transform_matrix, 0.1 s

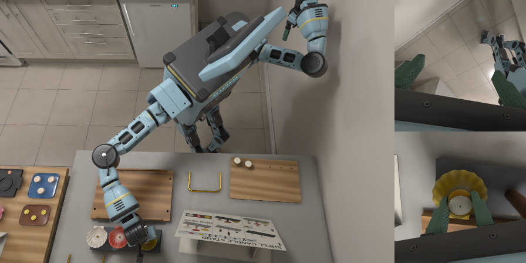R 329 -679 96, 0 0 -100, -42 -91 0, 34. L 130 477 374, -1 0 -100, 0 -100 0, 110. Base. Camera 591 -582 1378, -34 30 -89, 69 73 -2
right matrix: 0.907 -0.422 0.004 0.329 -0.422 -0.907 -0.002 -0.679 0.005 0.000 -1.000 0.096; gripper: 0.034
left matrix: 1.000 -0.002 -0.013 0.130 -0.002 -1.000 -0.003 0.477 -0.013 0.003 -1.000 0.374; gripper: 0.110
base: 0.000 0.000 0.000

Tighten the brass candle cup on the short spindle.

right matrix: 0.613 -0.790 0.002 0.329 -0.790 -0.613 -0.004 -0.679 0.005 0.000 -1.000 0.096; gripper: 0.025
